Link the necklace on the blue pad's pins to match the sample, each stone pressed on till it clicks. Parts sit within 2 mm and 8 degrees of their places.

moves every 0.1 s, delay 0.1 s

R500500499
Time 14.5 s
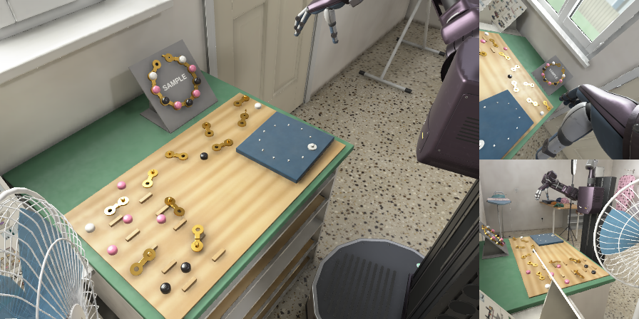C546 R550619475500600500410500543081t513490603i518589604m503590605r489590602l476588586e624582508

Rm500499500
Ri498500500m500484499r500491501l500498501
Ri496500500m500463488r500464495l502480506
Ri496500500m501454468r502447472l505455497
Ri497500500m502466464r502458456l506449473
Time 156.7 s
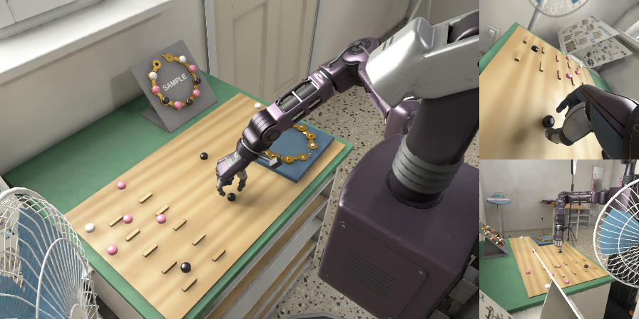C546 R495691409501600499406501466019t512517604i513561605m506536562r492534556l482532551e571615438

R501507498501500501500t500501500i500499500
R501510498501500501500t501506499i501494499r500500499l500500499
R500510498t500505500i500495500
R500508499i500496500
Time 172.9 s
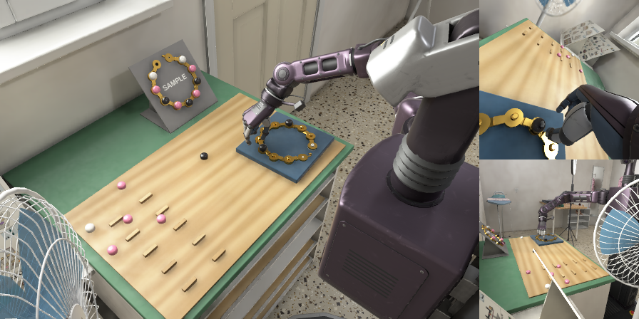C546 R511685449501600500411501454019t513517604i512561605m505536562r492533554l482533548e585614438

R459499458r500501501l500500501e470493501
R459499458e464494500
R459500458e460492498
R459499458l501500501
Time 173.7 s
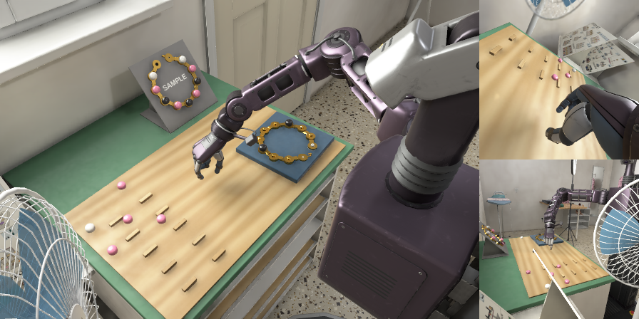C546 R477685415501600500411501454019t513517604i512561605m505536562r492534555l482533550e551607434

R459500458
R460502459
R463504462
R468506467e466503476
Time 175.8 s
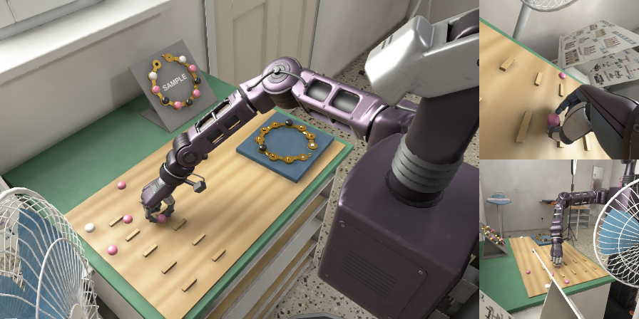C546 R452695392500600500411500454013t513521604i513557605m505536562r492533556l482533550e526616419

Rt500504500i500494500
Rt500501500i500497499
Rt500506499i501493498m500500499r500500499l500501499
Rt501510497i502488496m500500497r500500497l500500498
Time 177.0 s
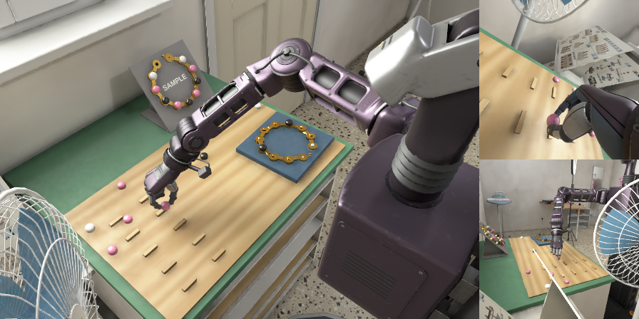C546 R458685397500600501411500454009t513523604i513552605m506537555r492533550l482533545e534606426

R544499535e545498524
R546499536
R546499536i501489497m500501499r500501499l500501499
R545500535
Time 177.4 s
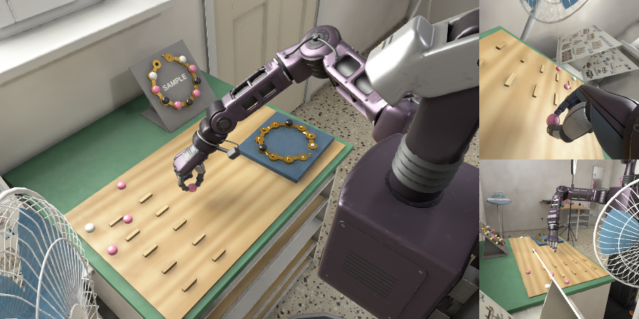C546 R473684409500600501411500454009t513523604i514552605m506537554r492533549l482534544e548606433

R546500536
R545499536e549507508
R545499536r499501499e547505504
R545499535e544507501
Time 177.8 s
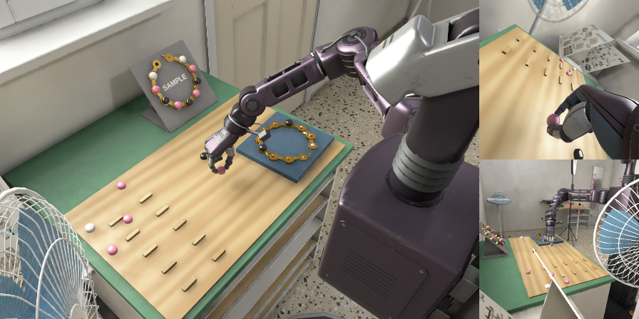C546 R493684426500600500411500454010t513523604i513553605m506538553r492534548l482535543e573610438

R546500536e543507499
R546500536
R545499537
R545499536
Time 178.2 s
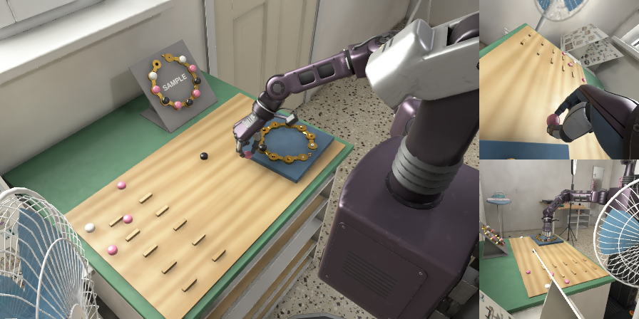C546 R508684438500600500411500454010t513523604i513553605m506538553r491535547l482535543e586612438

R546499537
R546499537e524500493
R545499536e517499495
R545500536
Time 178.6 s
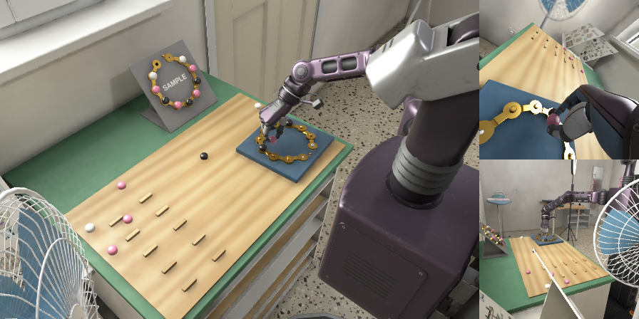C546 R529683455500600500411500454010t513523604i513553605m506538553r491535547l482535543e600613435

R542501534
R539502531
R531503525
R521504516
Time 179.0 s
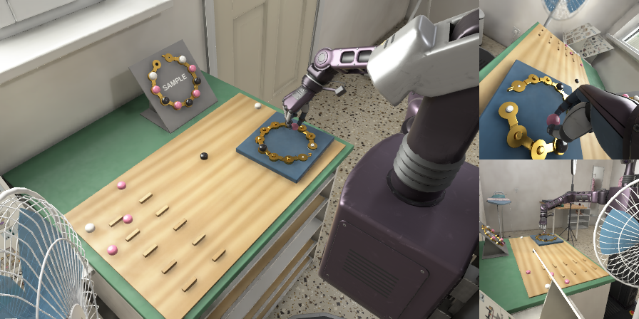C546 R545684468499600500411500454010t513523604i513553605m506538553r491535547l482535543e602615434

R511504509
R504504503
R500503500
hold
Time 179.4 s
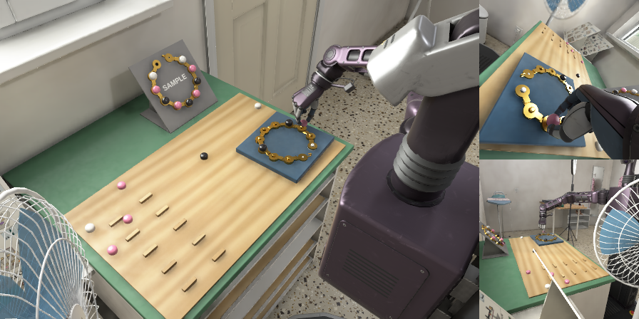C546 R549686472500600500411500454010t513523604i513553605m506538553r491535547l482535543e601616434

R500500499
R500500499
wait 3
R499500499500500499500
R497501499501500497500
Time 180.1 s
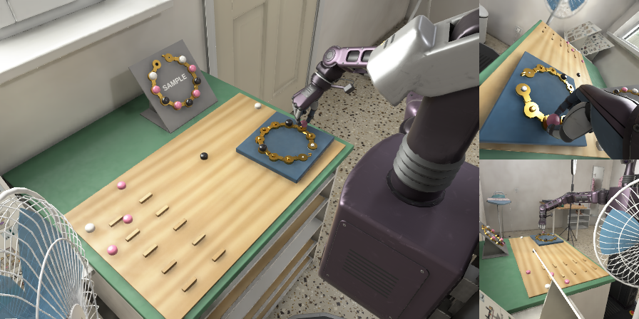C546 R549686472500600500411500454010t513523604i513553605m506538553r491535547l482535543e601616434

R496502500501500496500
R497503499
R499505499
R500506499
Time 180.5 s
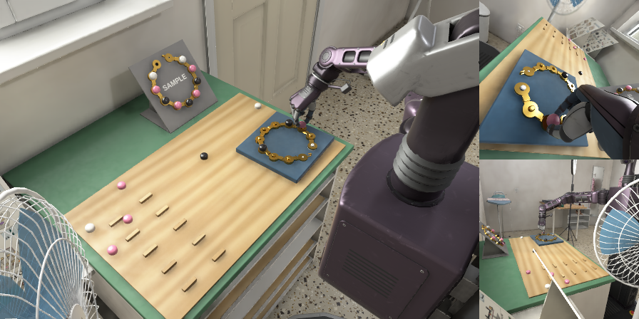C546 R548688472504600501411504454010t513523604i513553605m506538553r491535547l482535543e599616435

R500506499
R500506499
R500505499
hold
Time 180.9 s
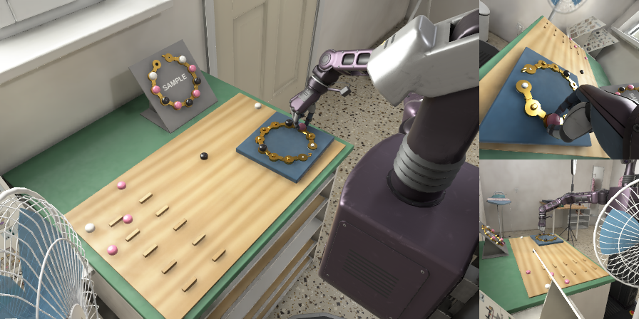C546 R548690472504600501411504454010t513523604i513553605m506538553r491535547l482535543e599618435

hold
R500502499
hold
Rt500510498i501491498r500501500
R500501499t500503499i500497499
R500500499t500499500i500501500r500499500
R500496499t500497500i500503500r500499500
R499491499t500495500i500505500
R497486497t500493500i500508500m500498503r500500503l500499501
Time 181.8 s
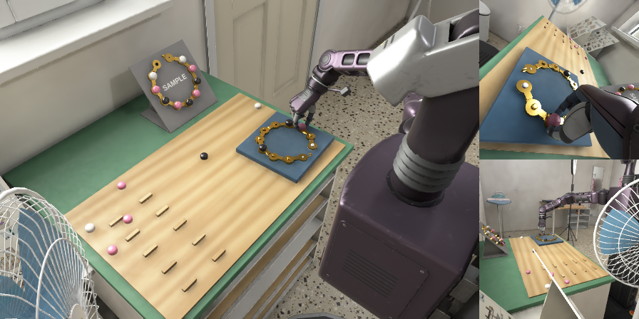C546 R548689472504600501411504454014t512520605i513555606m506538553r491535547l482535543e599617435

R492485493500501500500t500497500i500506500m500499506r500499503l500498505
R483489485500502500500i500503500m500500507r500499506l500500504e504492500
R474495477500503500500t500501500m500500505l500500502e502493500
R465499470500503500500m500500504l500500501e498494501
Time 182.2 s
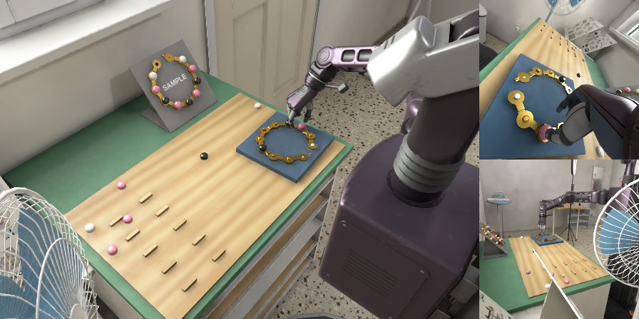C546 R544685468504600501410504456021t512516605i513562606m506537559r492533552l482534547e601615434

R459499465500504501500r500500502l500500501
R455499462500504501500
R454499461500504501500l501500501
R455499461500504501500
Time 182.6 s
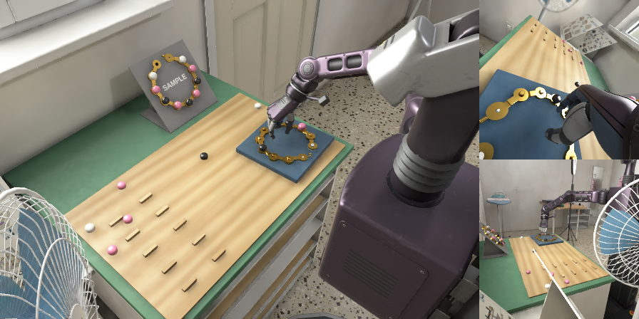C546 R526685453504600501408504461020t512517605i513562606m506536562r492533555l482534548e597613435

R455500461500504501500l500500501e476495506
R455500461500504501500l500500501e469491507
R455499461500504501500
R455499461500504501500
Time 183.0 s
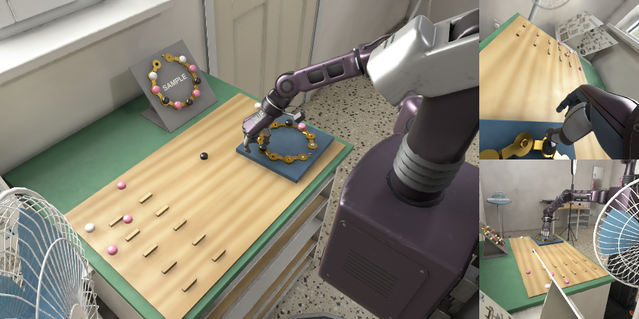C546 R510685440503600501406503466020t512517605i513562606m506536562r492533555l482533549e589611437

R456499462500504501500
R455499462499504501500e456495500
R455499461499505501500e453495497
R455499461500505500500e452495494
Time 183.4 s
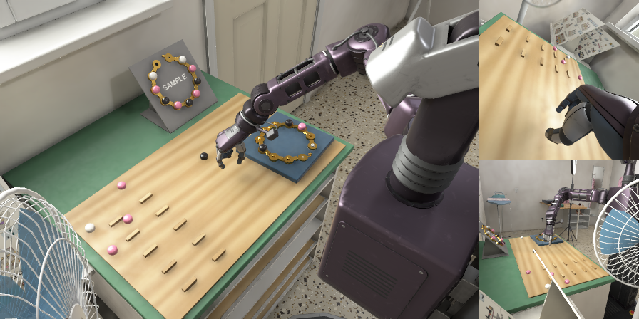C546 R493685426502600500404502471020t512517605i513562606m506536562r492533555l482533549e573608438

R455499461500504500500
R454499461500504501500
R455500461500505501500
R456499461500505501500
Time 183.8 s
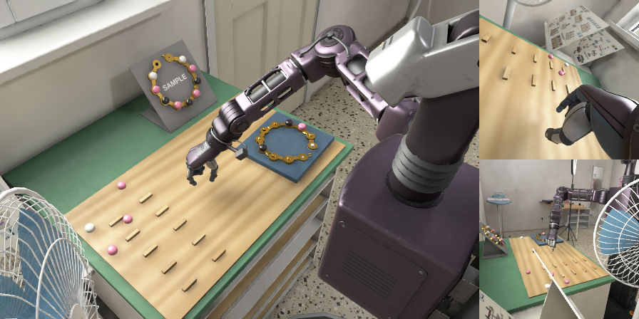C546 R473685409502600500403502477020t512517605i513562606m506536562r492533555l482533549e549608433

R456499462500505501500
R455499461500504501500e456508476
R455499461500504501500e456507472
R455499461500504501500e458507469
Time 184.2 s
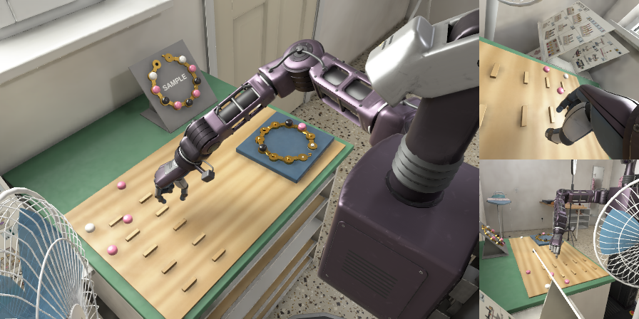C546 R455685394502600500402502482020t512517605i513562606m506536562r492533555l482533549e532611424

R455500462500505501500e460511466
R455501462500505501500e460511461
R456501462500504501500
R459502464501503501500
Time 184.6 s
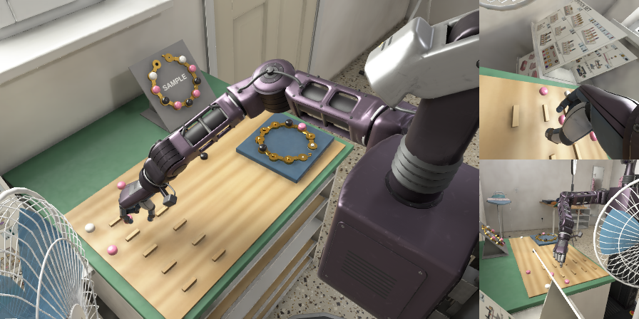C546 R440685381501600499401501488020t512517605i513562606m506536562r492533555l482533549e520614413

R465506470501503501500e475522460
R474509478500503501500e485526469
R485511487500502501500e492525479
R493511494e498518488
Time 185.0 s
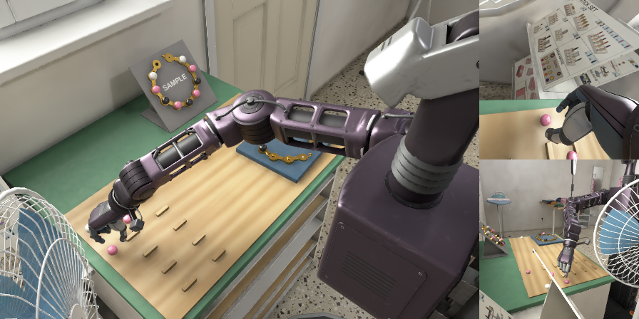C546 R427688369501600499400501492020t512517605i513562606m506536562r492533555l482533549e509624396

R498510498e500513494
R500507500e502511498
R500504500e502509499
hold
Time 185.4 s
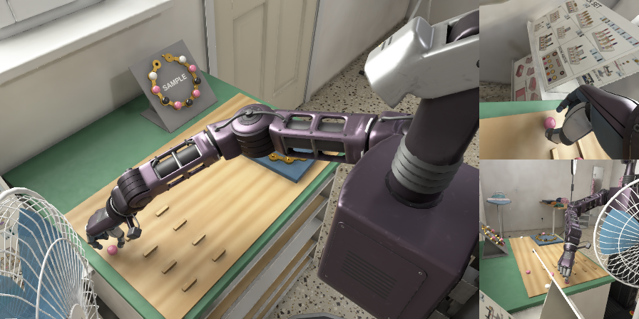C546 R426691369500600500400500492020t512517605i513562606m506536562r492533555l482533549e510628394

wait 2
R501500500
hold
R502500501
hold
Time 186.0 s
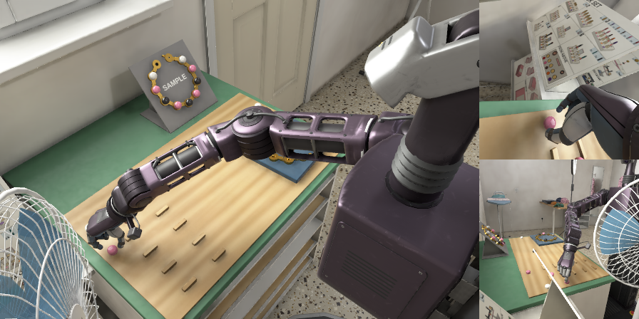C546 R426691369500600500400500492020t512517605i513562606m506536562r492533555l482533549e510629394

R501500500
hold
hold
hold
R500503499
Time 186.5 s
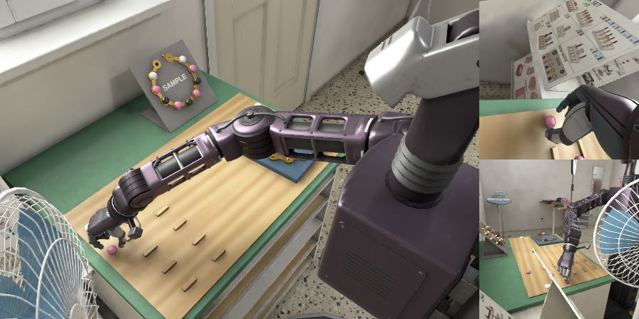C546 R426692369500600500400500492020t512517605i513562606m506536562r492533555l482533549e510629395

R499506499t500501500i500498500l500499501
R499509499t501506499i501493499m500500499l501499500e501510495
R500509500t500505500i500495500m499500500l501500500e502513496
R501507500t500504500i500495500e503511498
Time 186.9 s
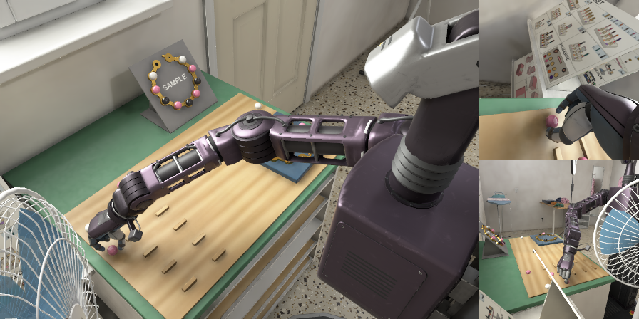C546 R426694369500600500400500492015t513520604i513558605m506536562r492533555l482533550e510631393

Rt500503500i500496500m500500501e502507499
R500501499t500504500i500495500
Rt500504500
Rt500503499i500496498
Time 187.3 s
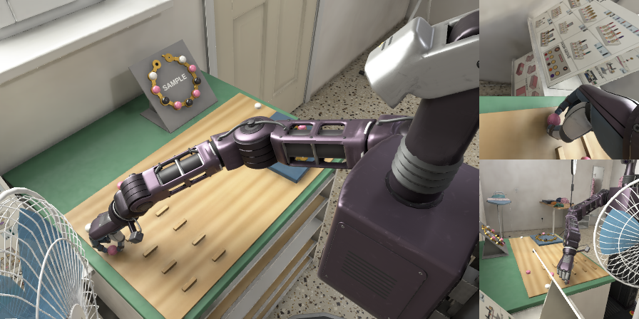C546 R426695369500600500400500492011t513522605i513555606m505536563r492533555l482533550e511634393

Rt501508498i501492497m500500498r500501498l500500499
Rt501511497i502488496m500500497r500500497l500500498
R501497499
R501491499t501512497m500500497r500500498l501500498e502502503
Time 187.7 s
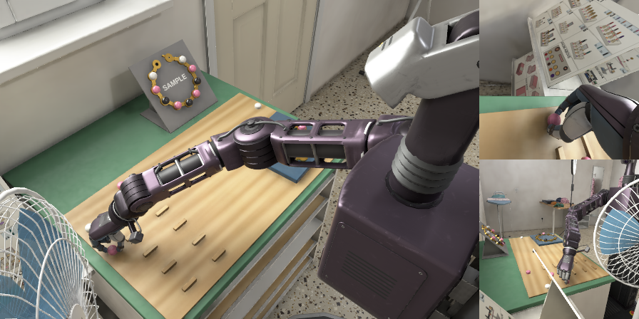C546 R426696369500600500400500492009t513523604i513553605m505536560r492534553l482533548e510634393

R503481501500501500500m500500497r500500498l501500498
R507472504501503500500r500500498
R514472510501506501500m500500497r500500498l500500498
R525481517500510500500
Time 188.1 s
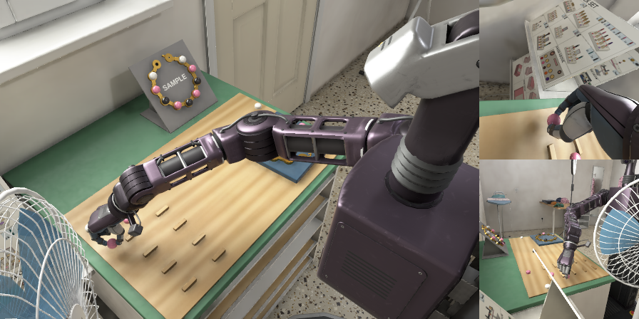C546 R428687371500600501400500496009t513523604i513553605m506536557r492533551l483533546e513631399

R536490525499515500500m500500497r500500498l500500498
R545496531500518500500
R551499535500521500500e538501540
R553500537500521499500m500501499r500501499l500501499e539497537
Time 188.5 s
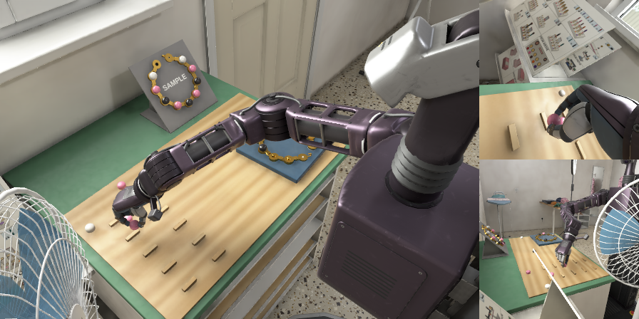C546 R442684381499600500401499515009t513523604i513553605m506536554r492533549l482533544e521631410

R552500537500521499500e539498532
R552501537500522499500e540500528
R552501536500522499500e540495526
R552500536500521499500r500501499l500501499e537484524
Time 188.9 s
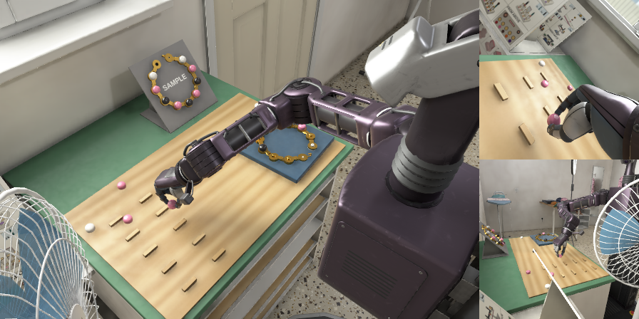C546 R462684396499600500410499543009t513523604i513553605m506537553r492534548l482534543e537631424

R552500536500521499500e534474522
R552501536500522499500e533468520
R551500536500522499500e532469516
R552500536500522499500r499501500e532468513
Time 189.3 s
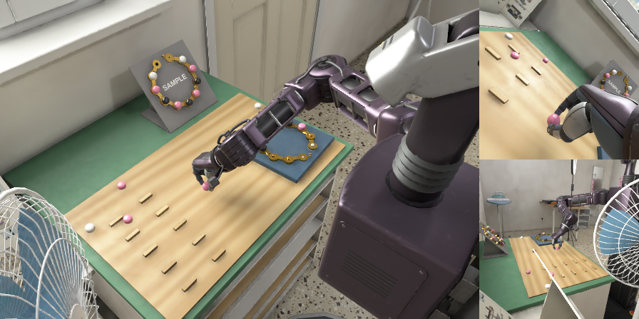C546 R482684410499600500425499567009t513523604i513553605m506537553r492535547l482535542e551623433

R552500537500521499500e535470511
R552500537500522499500e538480508
R552500537500522498500e544491506
R552501537500522498500e547499503
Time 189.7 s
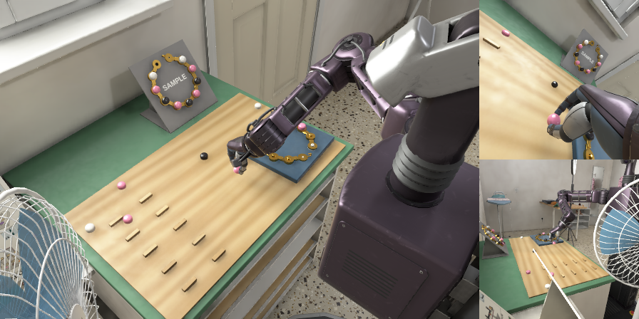C546 R505684427499600500451499587009t513523604i513553605m506537553r491536547l482535542e570612438

R550502534500520499500e546500500
R545502531500519500500
R535503524501515500500
R524504517501510499500
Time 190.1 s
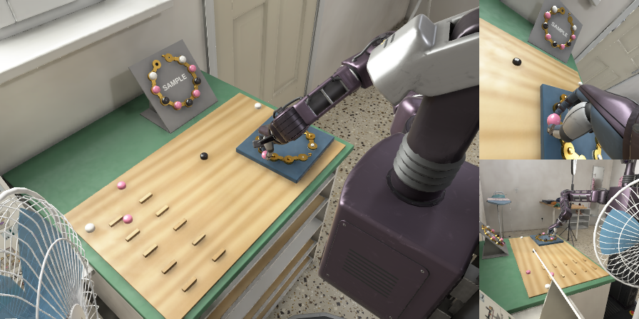C546 R522685439499600500474500597009t513523604i513553605m506537553r491536547l482535542e586612438

R513504509500505499500
R505504504
R501504500500501500500
hold
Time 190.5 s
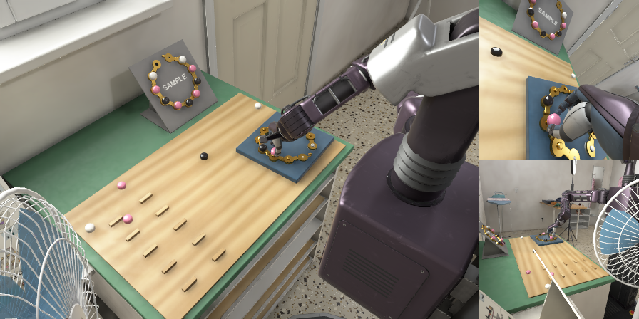C546 R526686442500600500479500598009t513523604i513553605m506537553r491536547l482535542e589613437

R499501499
hold
hold
Rt502512497i501491498
hold
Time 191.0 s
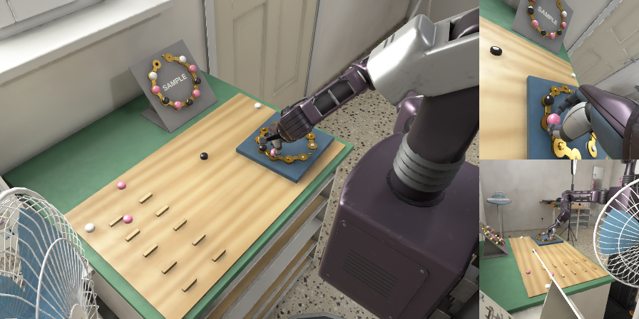C546 R525687442500600500479500598009t513523604i513553605m506537553r491536547l482535542e589613437

hold
hold
R499499498
hold
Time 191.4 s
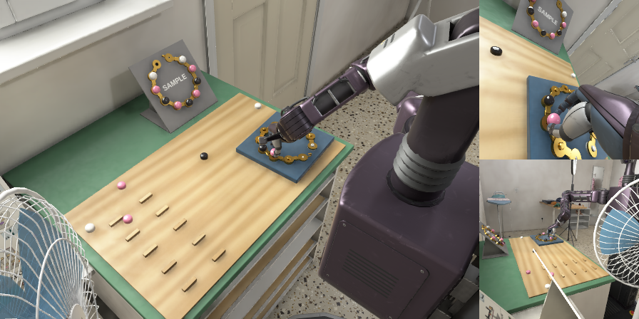C546 R525687442500600500479500598009t514524604i513554605m506537553r491536547l482535542e589613437

R499499498
hold
hold
hold
Rt500511497i502489497
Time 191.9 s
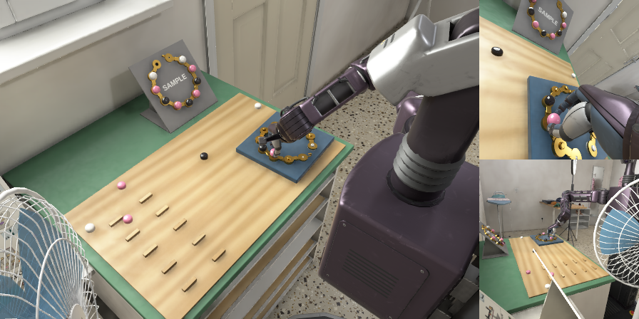C546 R525687441500600500479500598009t514524604i513554605m506537553r491536547l482535542e589613437

R499501499500500499500
R499502499
R499504499
R500505500
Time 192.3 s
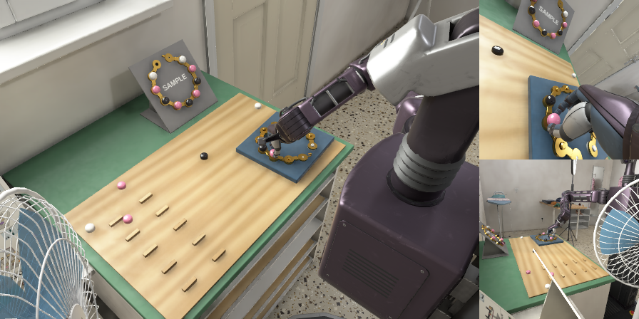C546 R525687441500600500479500598009t513524604i514554606m506537553r491536547l482535542e588613437

R500505500
R500505499
R500505499
R500505499
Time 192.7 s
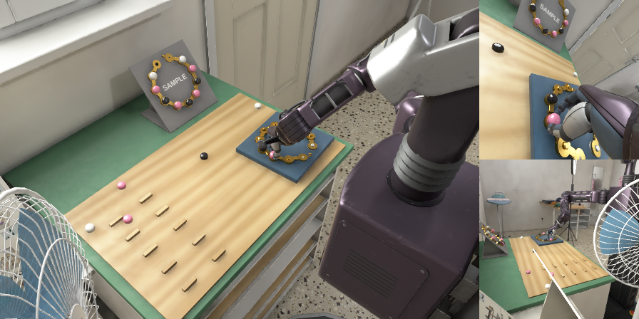C546 R525689442500600500479500598009t513524604i514554606m506537553r491536547l482535542e587614437

hold
hold
hold
R500501499t501506499i500494499
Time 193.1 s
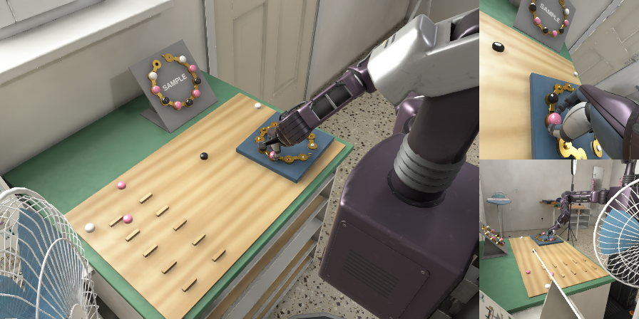C546 R525690441500600500479500598009t512524604i513554606m506537553r491536547l482535542e587615437

R500500499t500499500i500499500
R500496499t500498500i500502500
R500491500t500496500i500504500
R499486503t500494500i500507500m500499502r500500501l500500501
R498485509500501500500m500500505r500499504l500498504e504491500
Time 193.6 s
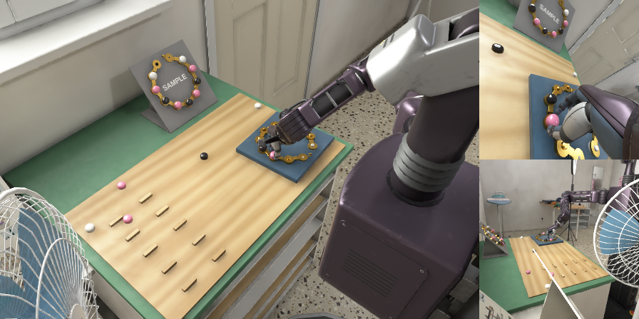C546 R525687442500600500479500598016t512520604i513559606m506537554r491536547l482535543e588614437

R497490519500503500500t501497500m500499506r500499503l500499503e501492500
R496496531500504500500i500501499m500500505r500499505l501499505e499495500
R494499542500505500500m500500504r500499504e496495501
R493500550500506500500r500499504l501499503e492497501
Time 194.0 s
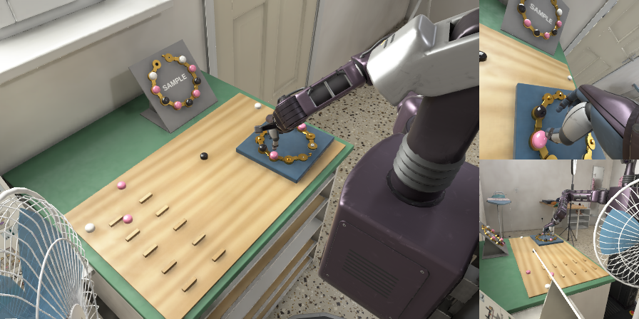C546 R523685453500600500484501599020t513517604i513562605m506537560r491534553l482533548e588611437

R493499554501506500500r500500502
R493499555501506500500m500500501l500500501
R493499555501507500500r500500501l500500501
R493499556500507500500
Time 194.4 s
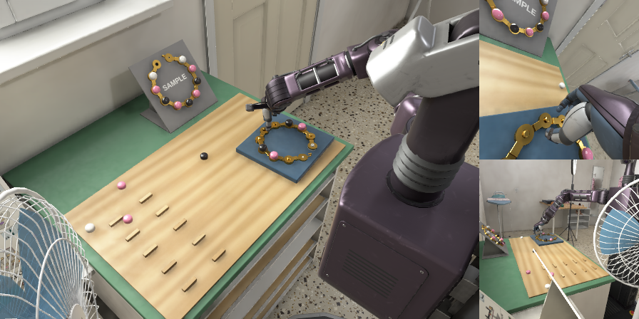C546 R521685475501600500492501600020t513517604i513562605m506537562r491534555l482533550e582611438

R493500556501507500500
R492501554501506501500
R493503549501506501500
R494506543501505500500
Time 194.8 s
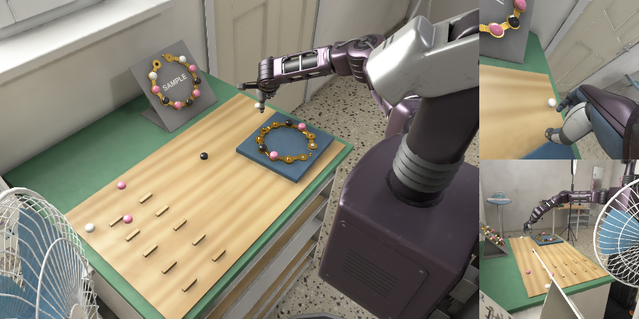C546 R518686496500600499501501600020t513517604i513562605m506537562r491534556l482533550e570615438

R496509531501504500500
R498511519
R499510508501501500500
R500509502
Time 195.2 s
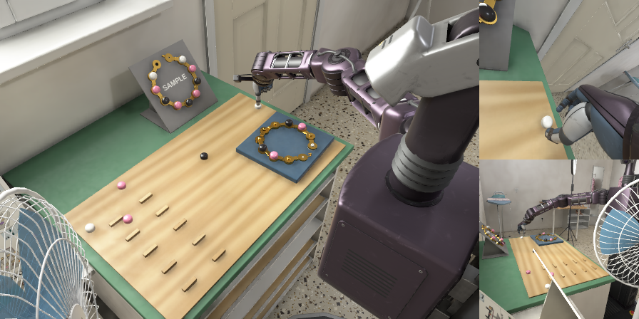C546 R516689505500600499505501600020t513517604i513562605m506537562r491534556l482533550e560620436

R499507499
R500504499
hold
hold
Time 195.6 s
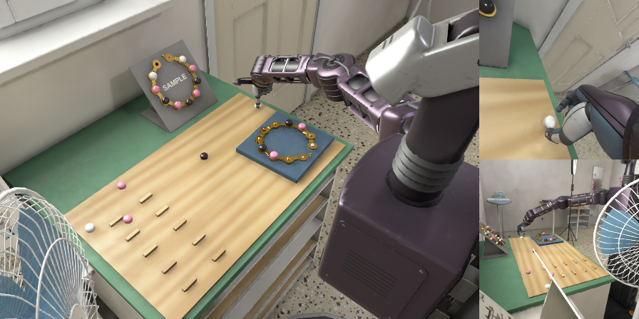C546 R516692506500600500505500600020t513517604i513562605m506537562r491534556l482533550e558623435

hold
hold
hold
R501499498
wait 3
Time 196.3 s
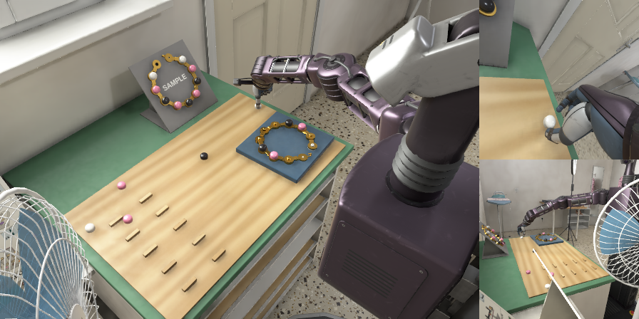C546 R516692506500600500505500600020t513517604i513562605m506537562r491534556l482533550e558623435

R500502499
R500506500501501500500
R500509500t500505500i500496500r500500499l500500499
R500508499i500497500r501500500l501500500
R501506499t500505500i500496500r501500500l501500500
